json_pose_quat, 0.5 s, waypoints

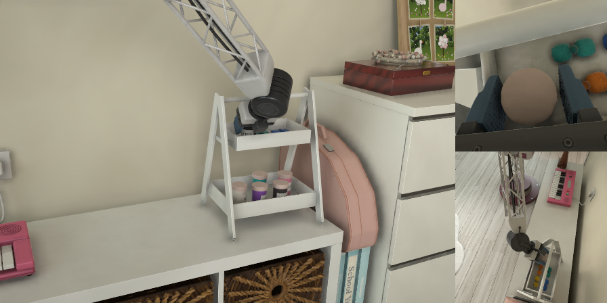R 1047 513 289, 9 76 -64, 99 -12 0, 56. Camera 416 -648 656, 42 85 -32, 90 -43 3
{"arm": {"position": [1.047, 0.513, 0.289], "rotation": [0.280, -0.678, -0.601, -0.316], "gripper": 0.056}}

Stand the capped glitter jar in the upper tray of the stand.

{"arm": {"position": [1.044, 0.486, 0.313], "rotation": [0.280, -0.679, -0.601, -0.316]}}
